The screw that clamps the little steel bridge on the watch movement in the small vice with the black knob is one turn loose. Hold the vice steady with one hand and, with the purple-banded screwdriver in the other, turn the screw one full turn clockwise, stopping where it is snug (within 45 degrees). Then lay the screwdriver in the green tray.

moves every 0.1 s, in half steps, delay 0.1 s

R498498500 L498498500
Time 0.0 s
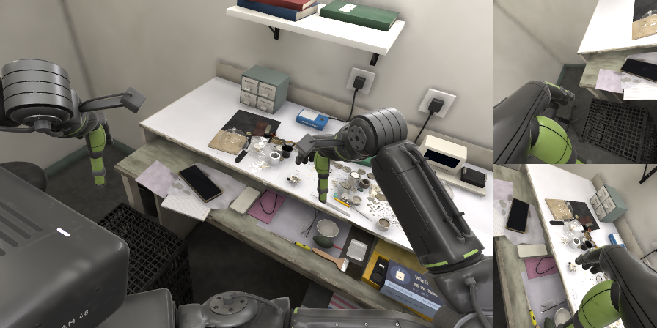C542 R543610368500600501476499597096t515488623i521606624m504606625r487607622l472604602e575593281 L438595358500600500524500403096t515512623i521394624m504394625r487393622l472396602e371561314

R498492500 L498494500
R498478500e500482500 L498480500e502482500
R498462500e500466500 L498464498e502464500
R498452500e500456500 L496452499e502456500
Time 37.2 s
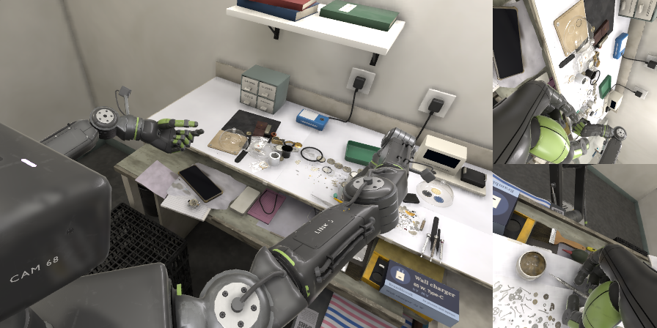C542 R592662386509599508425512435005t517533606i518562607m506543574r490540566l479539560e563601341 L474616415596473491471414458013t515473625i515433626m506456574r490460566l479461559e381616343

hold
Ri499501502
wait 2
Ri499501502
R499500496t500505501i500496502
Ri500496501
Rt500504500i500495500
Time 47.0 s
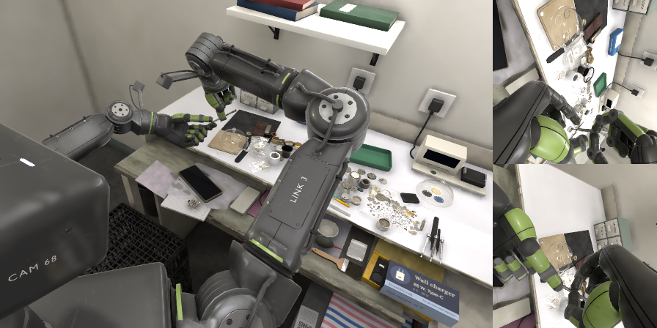C542 R492610419533594494482513597000t517538606i520552608m506544566r490542559l478540553e539562348 L483612417596472491471414458007t515469624i516438625m506456574r490460566l478461559e390610344

Lt500496500i500503500
Lt500496500i500503500
Li500503500
Lt500497500i500504500
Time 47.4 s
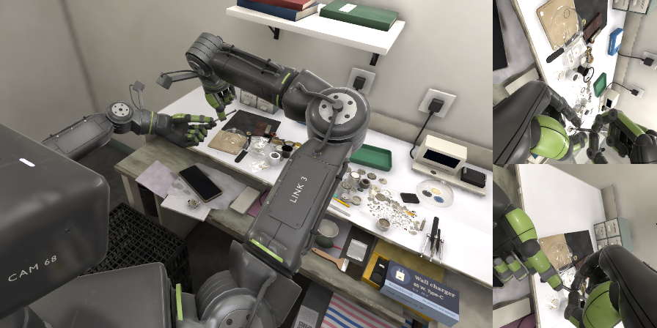C542 R492610419533594494482513597000t517538606i520552608m506544566r490542559l478540553e539562348 L483612417596472491471414458000t515464624i516442625m506456574r490460566l478461559e390610344

Lt500496500i501504500
Li501504500
Lt500498499i500502499r500500499
Lt500497498i500504498m500500497r500500497l501500498
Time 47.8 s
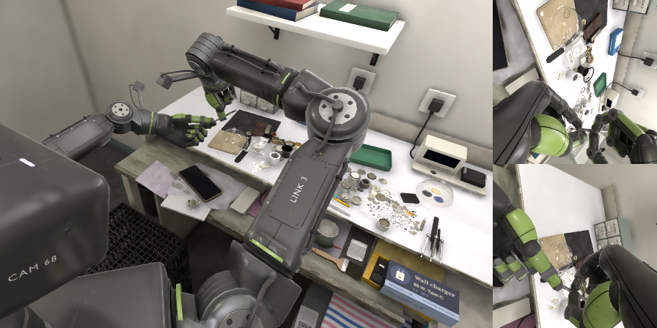C542 R492610419533594494482513597000t517538606i520552608m506544566r490542559l478540553e539562348 L483612417596472491471414458000t515462625i517445626m506456574r490460566l478461559e390610344

Lt501495498i501505498
Lm500500497r500500497l501500497
Lm500500497
hold
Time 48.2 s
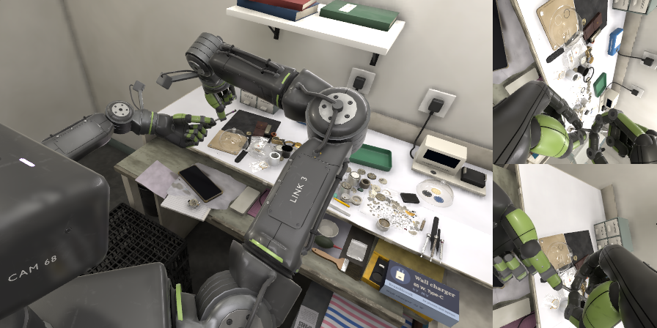C542 R492610419533594494482513597000t517538606i520552608m506544566r490542559l478540553e539562348 L483612417596472491471414458000t515461624i517445625m506456570r490460562l479461556e390610344

Lm500500498r500499498l500499499
Lt500498500i500502500m500500499r500499499
Lt499500500i499500500m500500501r500500501l500500501
Lt500502500i500498500l500501501
Lt500504500i500496500
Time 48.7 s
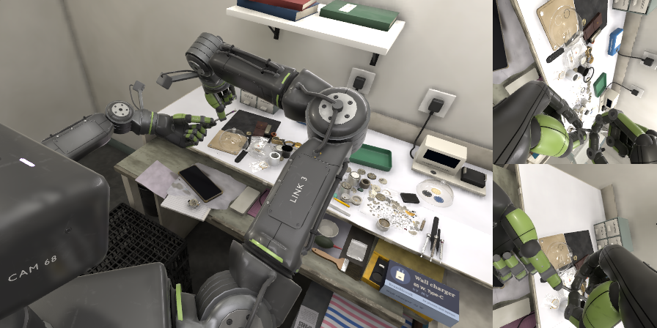C542 R492610419533594494482513597000t517538606i520552608m506544566r490542559l478540553e539562348 L483612417596472491471414458000t515462624i516445626m506456569r491460562l479460556e390610344

hold
Li499497500m500500501r500500501l500500501
Lt500502500i499498500m500500502r500500502l500500502
Lm500500503
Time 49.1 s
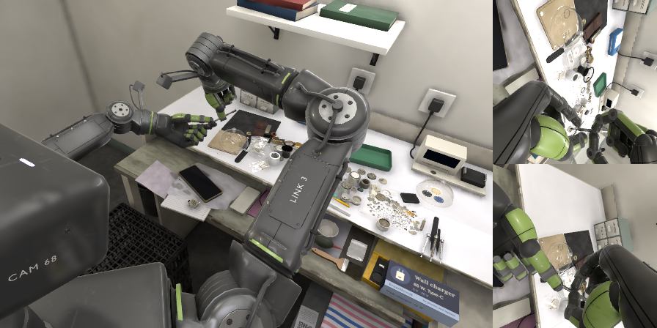C542 R492610419533594494482513597000t517538606i520552608m506544566r490542559l478540553e539562348 L483612417596472491471414458003t515466624i516440626m506456572r491460564l478461558e390610344

Lr500500502l500500502
Li500499500m500500502
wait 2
L500496498
L502496500t500496500i500505500
hold
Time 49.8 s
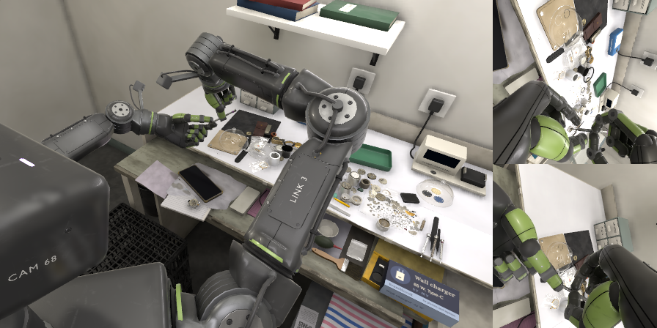C542 R492610419533594494482513597000t517538606i520552608m506544566r490542559l478540553e539562348 L483612417596472491471414458004t515467624i516439626m506456574r491460566l478461559e390610344

Lt500496500i501506500
L497496496t500496500i501506500
Lt500496500
Lt500499500i500503499
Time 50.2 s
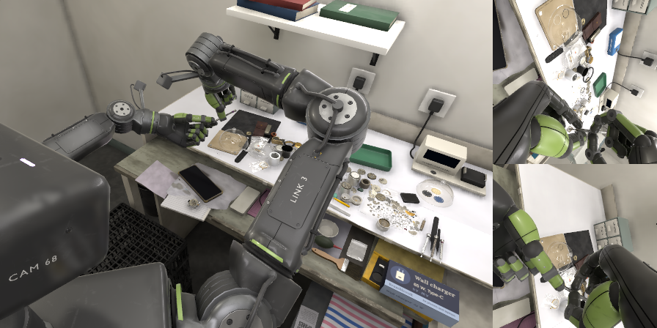C542 R492610419533594494482513597000t517538606i520552608m506544566r490542559l478540553e539562348 L484612417596472491471414458000t515462625i516445626m506456574r491460566l478461559e391610345

Lt501496499i501505498m500500498r499500498l501500498
Lt501496498m500500497
Lt501493498i501506498m500500497r500500497l501500497
Lt500494498m500500497
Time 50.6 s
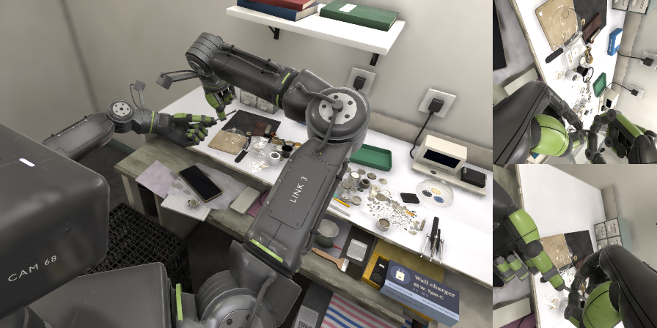C542 R492610419533594494482513597000t517538606i520552608m506544566r490542559l478540553e539562348 L484612417596472491471414458000t515462624i517447626m506456572r490460564l479461558e391610344

hold
Rt501502499i500498498 Lm500500498r500499498l500499499
Rt500501500i500499500
Rt500499500i500501500
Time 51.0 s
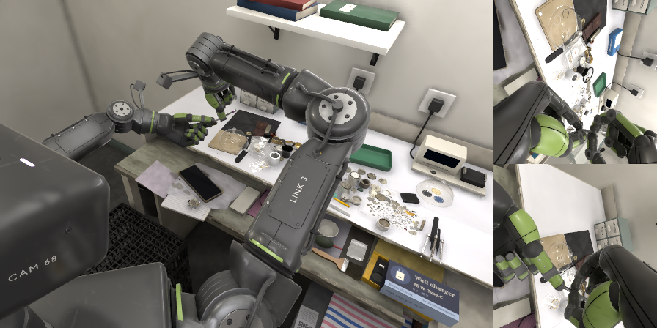C542 R492610419533594494482513597000t518538606i519553607m506544566r490542559l478540553e539562348 L484612417596472491471414458000t515462624i516446626m506456569r490459561l479460556e391610345

Rt500497500i500503500
Rt500494500i500506500
Rt500493500i499510500m500499504r500499503l500499502
Rm500500505r500499505l500499504
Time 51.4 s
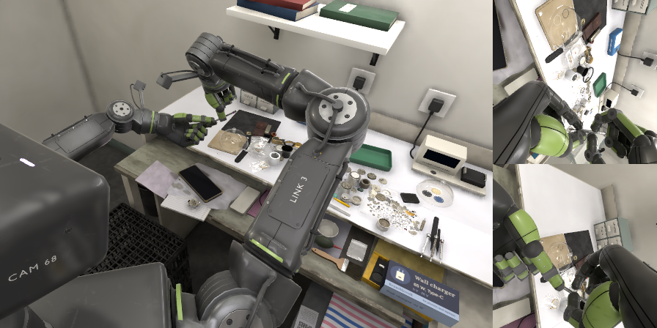C542 R492610419533594494482513597000t518535607i519556608m506544566r490542559l478540553e539562348 L484612417596472491471414458000t515462624i516446626m506456568r490459561l479460555e391610344

Rt500498500m500500506
Ri499501500m500500504r500499503l501500503
Rm500500503r500500502
Rr500500502
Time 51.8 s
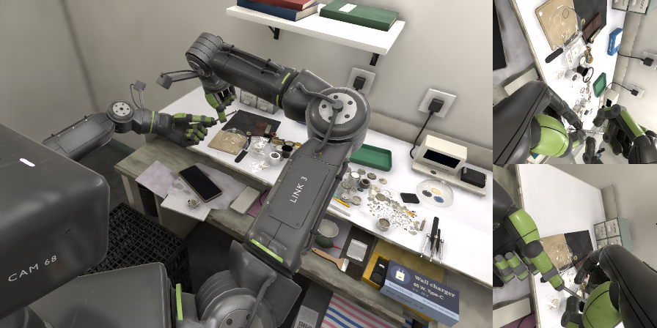C542 R492610419533594494482513597008t517530606i518563607m506544573r490540565l479539558e539562348 L484612417596472491471414458000t515462624i516446626m506456568r490459561l479460555e391610344

Rm500500501l500500501
hold
R499496496500500502500
R500486498503492514500
R502478500507484527500
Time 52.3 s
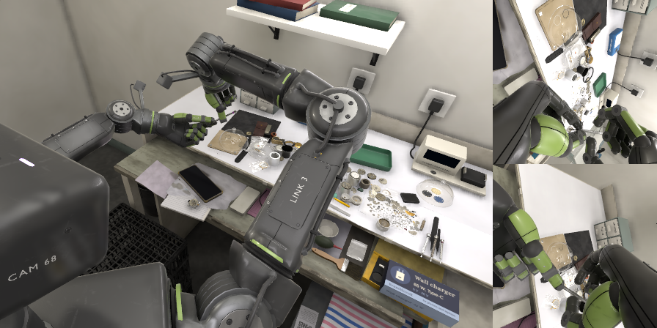C542 R492609419529595495479512597008t517530606i518563608m506544574r490541566l478539559e541563347 L483612417596472491471414458000t515462624i516446626m506456568r490459561l479460555e391610344

R508478498509482533500
R510482498507482533500
R508486498507480533500e549534478
R506488499506480531500
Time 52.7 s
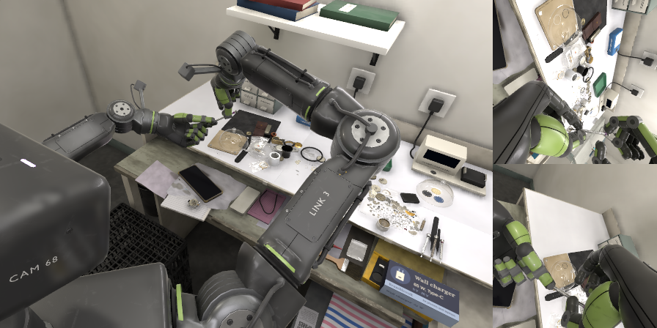C542 R493606420505600503464499593008t517530606i518563608m506544574r490541566l478539559e552570342 L484612417596472491471414458000t515462624i516446626m506456568r490459561l479460555e391610345

R508488498506480531500
R510490500507480533500 Lt502495499
R510492500507482533500
R510492500507482533500
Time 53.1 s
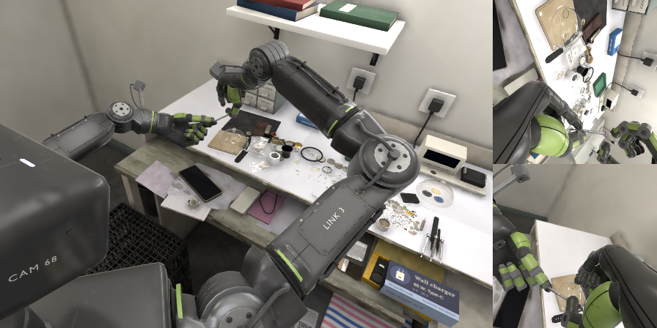C542 R494604420481598507453484587008t517530606i518563608m506544574r490541566l478539559e561579338 L484612417596472491471414458000t515462625i516447626m506456568r490459561l479460555e391610344

R510492498507480533500
R510494498507480533500
R508496500507480533500
R510496500507480533500
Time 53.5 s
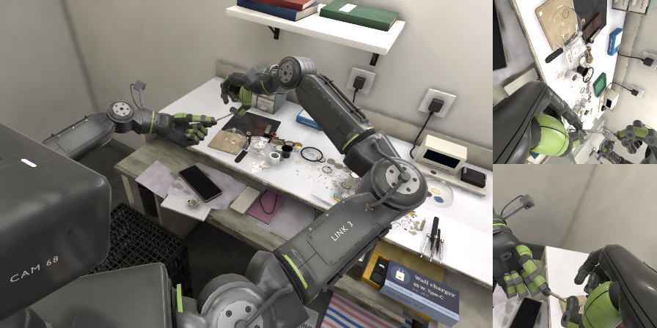C542 R496603421460591508447470579008t517530606i518563608m506544574r490541566l478539559e565586336 L484612417596472491471414458000t516462625i516447626m506456568r490459561l479460555e391610344

R510496500507482533500
R510498500507482533500
R510498500507480533500
R510500500507480533500
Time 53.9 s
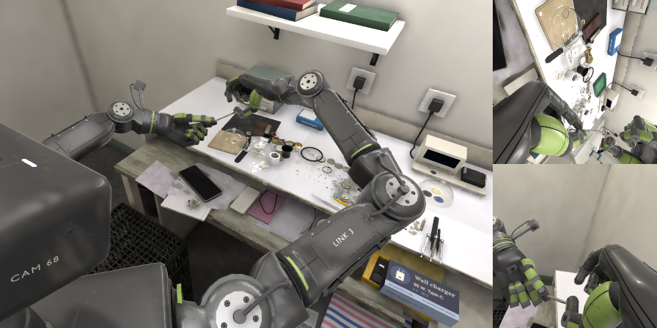C542 R497603421438578505446453570008t517530606i518563608m506544574r490541566l478539559e567593335 L484612417596472491471414458000t516462625i516447626m506456568r490459561l479460555e391610344

R511500502507480533500e493540516
R510502500507480533500e488546523
R510508500506482531500e484556522
R510510500505484527500e478566525
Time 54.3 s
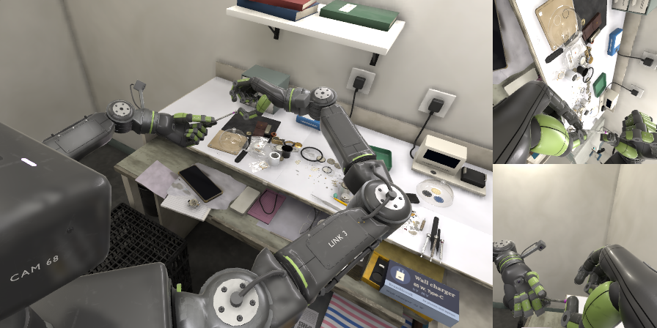C542 R499603422421561498450437560008t517530606i518563608m506544574r490541566l478539559e566601338 L484612417596472491471414458000t516462625i516447626m506456568r490459561l479460555e391610344

R510510498504488520500e480556520
R504506497502494510500 Lt500494498
R499500496
hold
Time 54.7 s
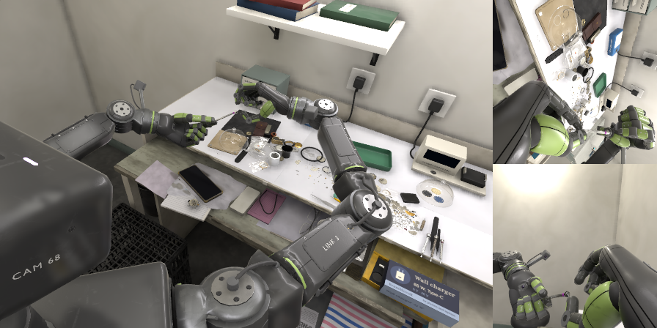C542 R501605422414551494454430555008t517530606i518563608m506544574r490541566l478539559e563611341 L484612417596472491471414458000t515462624i516446626m506456568r490459561l479460555e391610344

hold
R492502491504506497500t500502499i500499499
R487506486505512495500t500503499i500497499m500500497r500500497l501500498
R483508485505510497500t500501500i500499500m499500500r500499500l501500500
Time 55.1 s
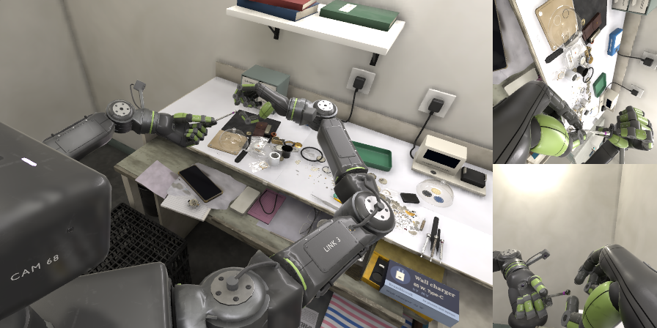C542 R500606421415553498455430555006t517532606i518562607m506544573r490541565l479539559e565611338 L484612418596472491471414458000t515462624i516446626m506456568r490459561l479460555e391610344

R481508487504506497500t500502499i500498499m500500498r500500498l500500499e506510491
R478510490t500499501i500501501m500500502r500500502l500500501e500516498
R478508494l500500501e496514503
hold
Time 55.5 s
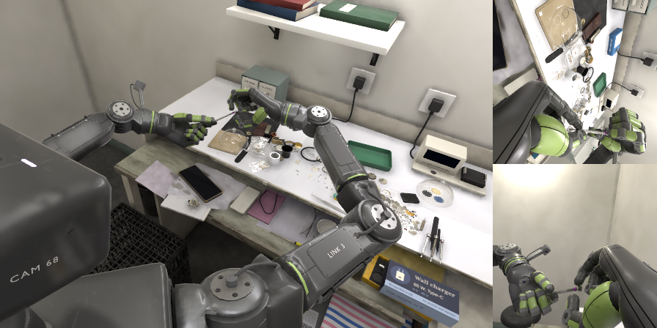C542 R496608420416554501456430555006t517532606i518562608m506543574r490540566l479539559e566613337 L484612417596472491471414458000t515462624i516446626m506456568r490459561l479460555e391610344

R493498497
hold
hold
R495498495
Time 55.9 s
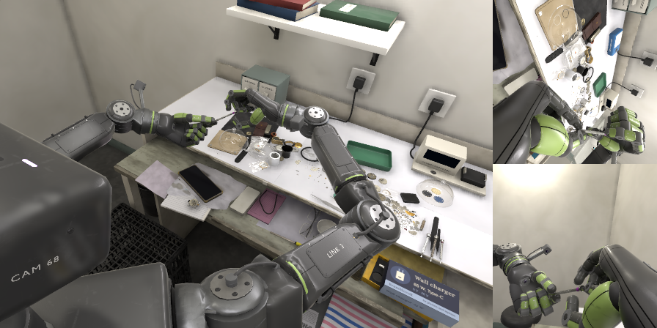C542 R495608420416554501456429555006t517531607i518563608m506543574r490540566l479539559e566614337 L484612417596472491471414458000t515462624i516446626m506456568r490459561l479460555e391610344

R493500495t500505500i500495500
hold
Ri501495500
Ri501495500
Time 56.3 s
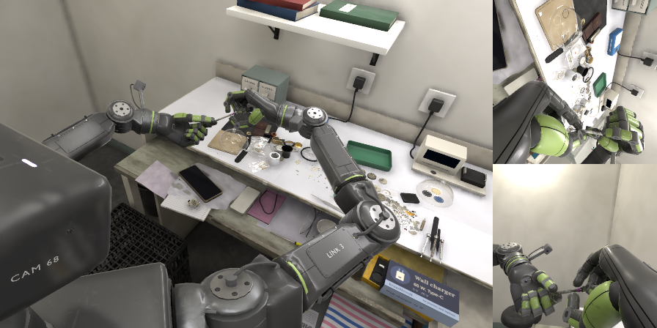C542 R494609420416554501456430555000t517536607i518559608m506543574r490540566l479539559e566614337 L484612417596472491471414458000t515462624i516446626m506456568r490459561l479460555e391610344

Ri501495500
Rt500501500i500495500
Rt500499499i500498499r500500499
Rm500500498r500500498l500500499
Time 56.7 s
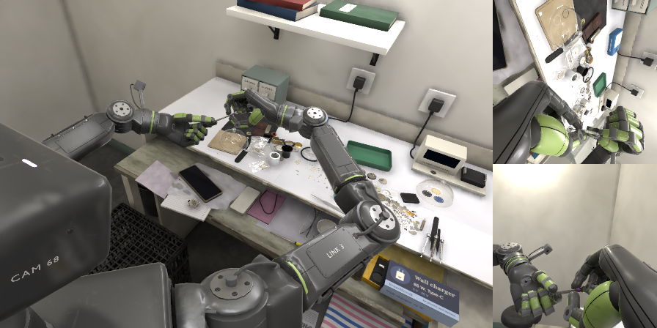C542 R494609420416554501456430555000t517536607i519554609m506543574r490540566l479539559e566614337 L484612417596472491471414458000t515462624i516446626m506456568r490459561l479460555e391610344

Rt500502499i500498499m500500497r500500497l500500498
hold
Rm500500498l501500498
Rr500501499
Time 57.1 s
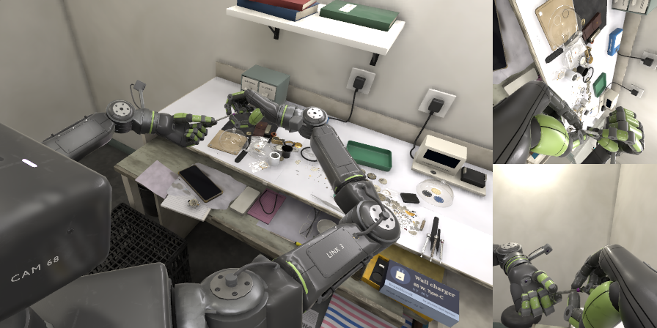C542 R494609420416554501456430555000t517536606i519553608m506544571r490540563l479539557e566614337 L484612417596472491471414458000t515462624i516446626m506456568r490459561l479460555e391610344

hold
Rt501502499i501498499
Rm500500499r500500499
Rt500503499i500497499m500500498r500500498l500501499
hold
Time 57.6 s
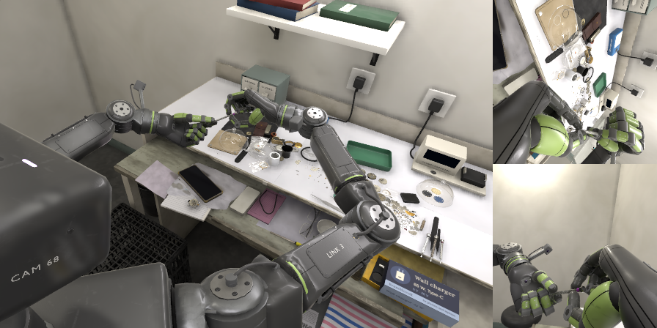C542 R494609420416554501456430555000t518537606i519553608m506544570r490541562l479540556e566614337 L484612417596472491471414458000t515462624i516446626m506456568r490459561l479460555e391610344

Rm500500498l500501499
Ri501497498r500501499l500500499
hold
hold
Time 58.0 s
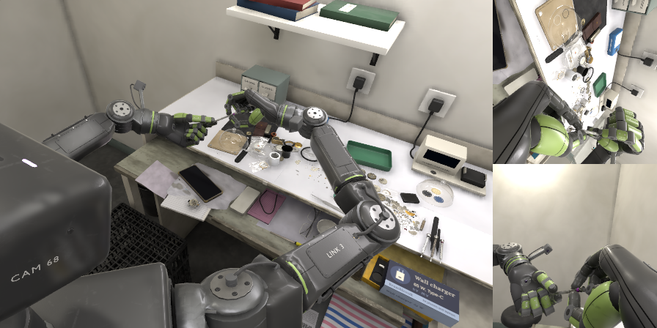C542 R494609420416554501456430555000t517537606i519552608m506544568r490541561l478540555e566614337 L484612417596472491471414458000t515462624i516446626m506456568r490459561l479460555e391610344

Lt500497499i500503499
Lt501500500i500499500
Rt501503498m500500499r500500499 Lt500502500i500498500
Rl500500499 Lt501504500i500496500
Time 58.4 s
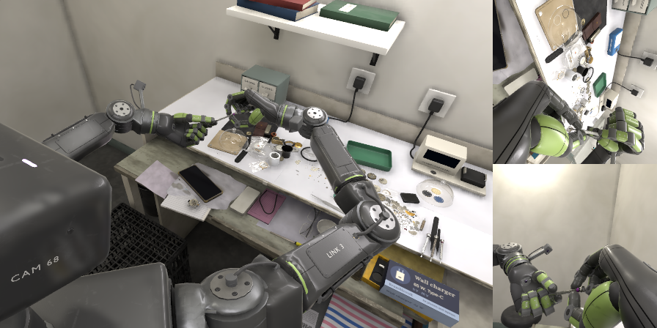C542 R494609420416554501456430555000t517537606i520552608m506544567r490542560l478540555e566614337 L484612417596472491471414458000t515462624i516445626m506456568r490459561l479460555e391610344

Lt500506500i499493500m500500502r500500501l500500501
Lt500504500r500500502l500500502
Rr500500499 Lm500500502r500501504l500501503
Rm500501499 Lm500500502
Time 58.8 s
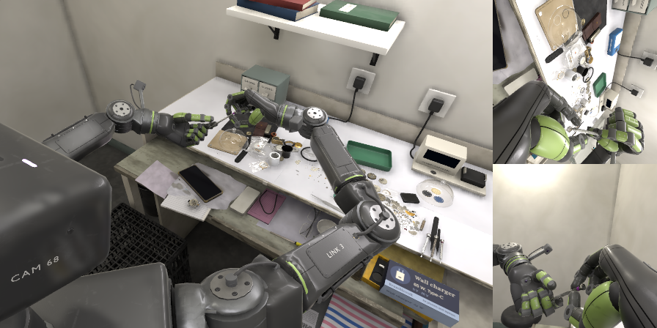C542 R494609420416554501456430555000t518537606i520552608m506544567r490542559l478540554e566614337 L484612417596472491471414458005t515467624i516439626m506456570r490459562l479460557e391610344

Ri500497498l501501499 Lm500500502
Rt500503499 Lm500500502r500500501l500500501
Lm500500502
Rt501504499m500500499r500501499 Lr500500501
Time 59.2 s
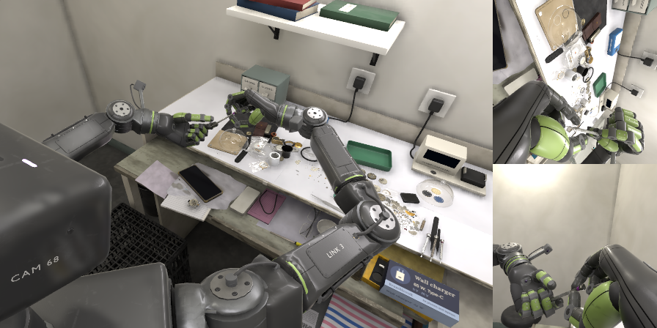C542 R494609420416554501456430555000t517537606i519552608m506545566r490542559l479541553e566614337 L484612417596472491471414458005t515467624i515438626m507456573r490460565l478461559e391610344

hold
L489502494t500511500i500489500
L474510493t500515500i500485500
L465516491503500504500t500509500i500492500
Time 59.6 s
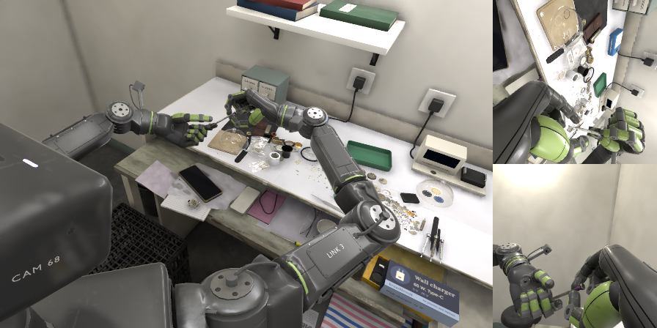C542 R495609420416554501456429555000t518538606i519552608m506545565r490542558l479541553e566614337 L482613417596472491471414458014t515473625i515432626m507456574r490460566l478461559e390610344

Rt500502499 L465520489505498507500t500509500i500492500
R495502493501506496500i500498499m500500501r500499501e504508491 L473524485509498513500t500506500
R489510486502520487500m500499502l500499501e519504472 L483526485514498520500
R484514483500530482500r500499502e527494460 L489528484517496525500
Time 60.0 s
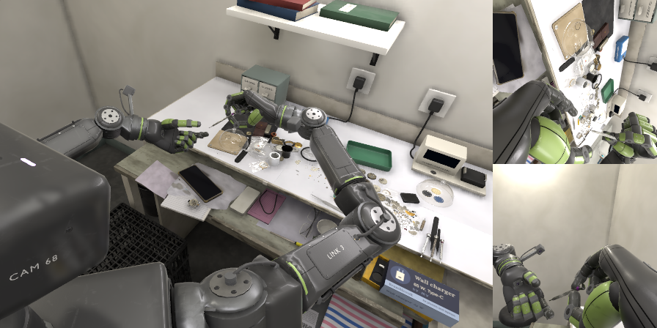C542 R493610419418557507457431558000t517537606i519552608m507544566r490542559l479541553e567614334 L476619415598482491480415452031t515485624i515422626m506456574r490460566l478461559e380611343

R482514481500532480500m500500502l500499501e527482460 L493530483520496529500
R482516483500532478500 L495530483520496529500
R483518485498532480500 L495530485520496529500
R483516487498530482500 L495528485520496527500
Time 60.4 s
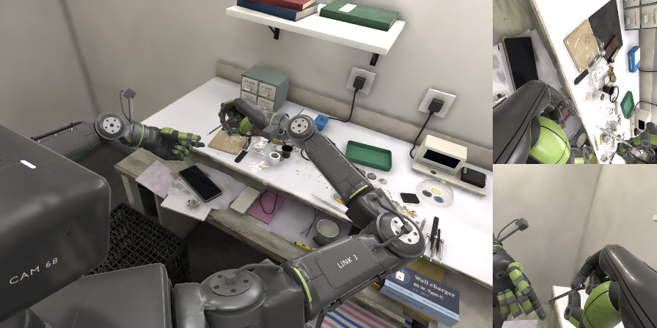C542 R491614416432569524462438568000t517537606i519553608m507544568r490541560l479540554e572609326 L475627412600504493499421439032t515485624i515421626m506456574r490460566l478461559e375605342

R485514489499526484500 L497524486517496523500
R488510490497524486500 L497522486515496522500e502452498
R490510490497526486500 L497522486515496522500
R488512490497528484500i501497498 L497524486517496523500
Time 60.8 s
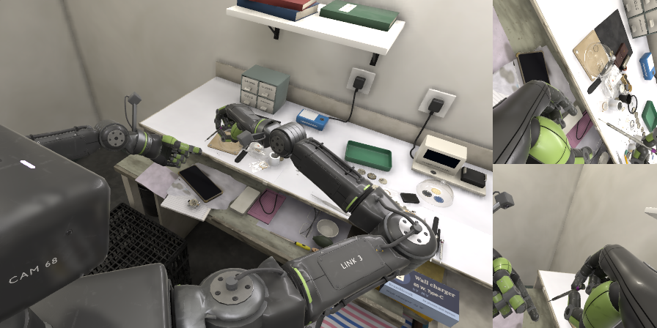C542 R488617414444576534468442575000t517537606i519553608m507544568r490541560l479540554e573606324 L474633410598521497513430430032t515485624i515421626m506456574r490460566l478461559e375595342

R485512489495528485500 L497528484517496525500
R484512489493530485500 L496530482518496529500
R485512489493534483500 L496532482520496531500e551424492
R485512489493534483500m500500499r499500499l500501500 L496534482520496531500e551440492
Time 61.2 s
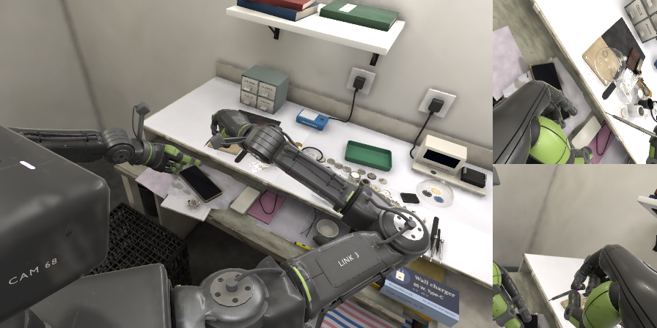C542 R486621412462583541479450584000t517537606i520552608m507544568r490541560l479540554e571608329 L473641408591541504528445421032t515485624i515421626m506456574r490460566l478461559e382581340

R483514487493534483500t501503499i500496498m500500498r499501499l500501499 L496536480520494531500e538472496
R481516487491534484500r500501498 L496534480520494531500e517506505
R482514489489534486500t501504498i501495498m500500498r500501498l500501498 L496532482522494528500e508528511
R482512489487534486500m500501498r500501498 L499532484522496528500e511534512
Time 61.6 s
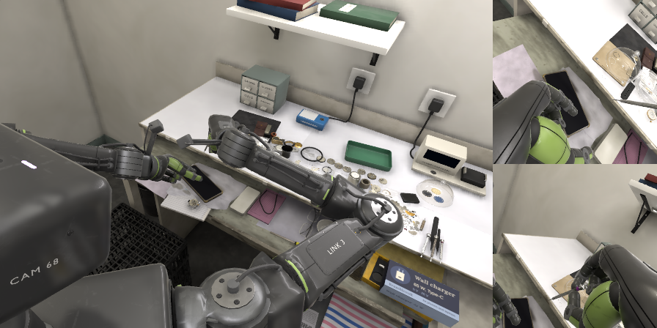C542 R483624411479588542494456589000t518537606i519552608m507544566r490542559l478541553e565610338 L472649405581557514540463416032t515485624i515421626m506456574r490460566l478461559e386578340

R483514487487534486500t501505498m500501498r500501498 L500534482522496528500e517538513
R483516487487534486500m500500498l500500499e440494557 L500532482522494528500e521540512
R484514489487534488500e437490553 L499534484520496527500e523542512
R484512491486534491500 L499538486517496523500e518546511
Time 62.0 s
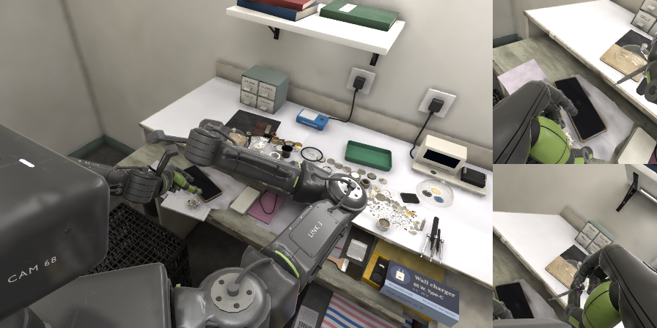C542 R481628409497593537514464592000t518537606i520552608m507545563r490543557l478542551e553610351 L472657402567569527548487413032t515485624i515421626m506456574r490460566l478461559e388585342

R484514491486534491500 L498542490514496518500e514552509
R484514491484534491500e438484539 L500548492508498511500e510560508
R486512491484534493500t500504498e443460532 L499546496e501564506
R486510493487536495500 L499528496
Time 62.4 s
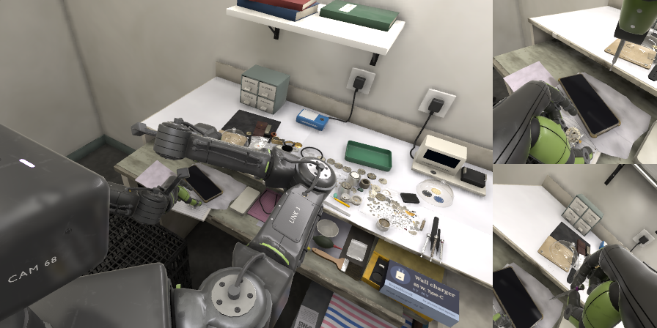C542 R478632407512596524539473588000t518537606i520552608m507545563r490543556l478542551e537606362 L471668401558574534551499414032t515485624i515421626m506456574r490460566l478461559e391599345

R486510493487536496500m500500501 L497508496
R488508492487536496500i500497498r500500501l501500501
R490506492487536498500t501504498i500496497
R491506494489534498500i500497498
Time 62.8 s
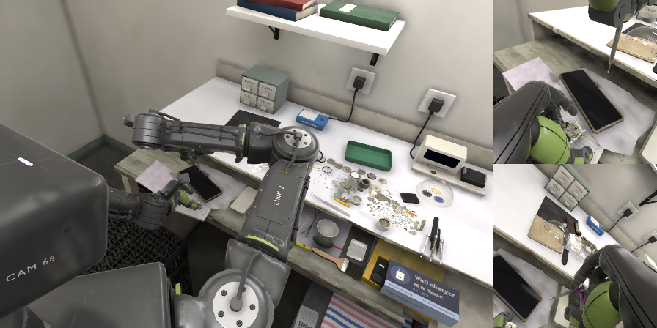C542 R476635406518598512558479579000t517537606i519552608m507545564r490543557l478542552e529593365 L471670400558574534551499414032t515485624i515421626m506456574r490460566l478461559e390601345

R491508494488534500500i501496498
R489508494488536500500t501502499i501498499m500500501r500499500
R491506494490536500500m500500502r500499501l500499501
R491504494492536502500m500499503r500499502l500499502
